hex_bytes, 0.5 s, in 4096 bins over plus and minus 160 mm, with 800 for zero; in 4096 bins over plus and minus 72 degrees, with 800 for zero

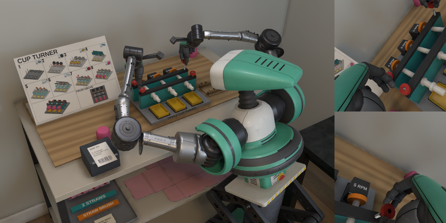R 78 904 1590, -1 100 5, -27 -5 96, 19, tips 15 29 124, 23 62 125, 6 64 125, -10 42 56, -22 41 52. L -127 875 1356, 0 100 0, 10 0 -99, 42, tips 15 -18 125, 23 -75 126, 6 -75 125, -10 -40 66, -22 -40 59. Base. Camera 1064, 0 61 80, 100 1 0

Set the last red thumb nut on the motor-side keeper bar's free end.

80E7F88278007FF7EFF468008008008008008008008008008008008008008008008008008008008008008F8800800800800800800800800800800800800800800800800800800
